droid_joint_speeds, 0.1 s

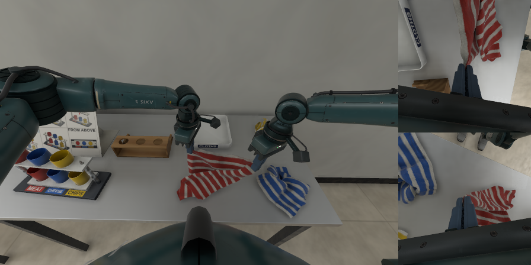R joints 104 51 -115 116 103 -69 27, 385 -181 176, -10 17 -98, -52 83 19, 2. L joints 95 17 -106 88 -84 75 -40, 471 32 158, 0 -1 -100, -94 34 -1, 2. Torso joints 494. Base. Head 0 43. Camera 112 0 577, 73 0 -68, 0 -100 0

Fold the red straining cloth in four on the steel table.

[0.14, -0.15, 0.13, 0.02, 0.01, -0.27, -0.44, 0.96, 0.16, 0.18, 0.08, 0.22, 0.08, 0.11, 0.23, 0.96, 0.000, 0.000, 0.000, 0.00, 0.00, 0.00]
